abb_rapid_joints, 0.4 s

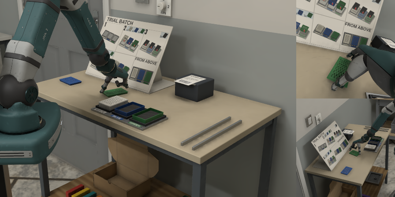R joints -60 26 120 -11 40, 310 505 24, -22 39 -89, 87 50 0, 71, tips 15 -12 123, 15 104 124, 6 44 75. Torso joints 529. Base. Camera 405 -1102 581, 3 94 -35, 100 -3 0
MoveAbsJ [-60.3,26.4,120.3,-11.2,39.5], vmax, fine, tool0;
g_MoveTo 71.0;
Set_thumb [14.9,-12.5,122.9];
Set_index [15.0,103.6,124.4];
Set_middle [6.2,43.5,74.6];
Set_torso [528.7];
Set_base [0.0,0.0,0.0];

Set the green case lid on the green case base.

MoveAbsJ [-60.2,28.0,120.4,-12.9,39.5], vmax, fine, tool0;
g_MoveTo 71.2;
Set_thumb [14.8,-11.8,123.6];
Set_index [15.0,105.6,124.3];
Set_middle [6.2,43.6,74.7];
